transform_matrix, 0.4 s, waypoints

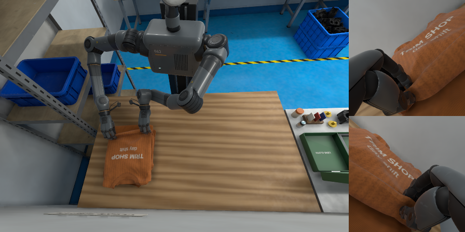R 483 -320 70, 32 13 -94, 88 34 34, 1, tips 18 44 120, 25 62 125, 6 62 125, -13 56 122. L 416 -137 67, 32 9 -94, -92 -22 -33, 1, tips 18 -40 122, 24 -58 125, 6 -57 125, -13 -53 122. Base. Camera 746 192 957, -45 -17 -87, -21 97 -8
right matrix: -0.361 0.877 0.317 0.483 0.932 0.336 0.133 -0.320 0.010 0.344 -0.939 0.070; gripper: 0.001; thumb: 0.018 0.044 0.120; index: 0.025 0.062 0.125; middle: 0.006 0.062 0.125; ring: -0.013 0.056 0.122
left matrix: 0.236 -0.917 0.323 0.416 -0.972 -0.220 0.086 -0.137 -0.008 -0.334 -0.943 0.067; gripper: 0.001; thumb: 0.018 -0.040 0.122; index: 0.024 -0.058 0.125; middle: 0.006 -0.057 0.125; ring: -0.013 -0.053 0.122
base: 0.000 0.000 0.000

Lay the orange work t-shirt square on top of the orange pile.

right matrix: -0.354 0.879 0.319 0.475 0.935 0.329 0.131 -0.322 0.010 0.345 -0.939 0.072; gripper: 0.000; thumb: 0.022 0.072 0.105; index: 0.023 0.037 0.114; middle: 0.006 0.049 0.119; ring: -0.013 0.055 0.121
left matrix: 0.235 -0.916 0.325 0.411 -0.972 -0.222 0.078 -0.138 0.001 -0.334 -0.943 0.070; gripper: 0.000; thumb: 0.023 -0.077 0.101; index: 0.022 -0.034 0.113; middle: 0.006 -0.044 0.118; ring: -0.013 -0.051 0.121
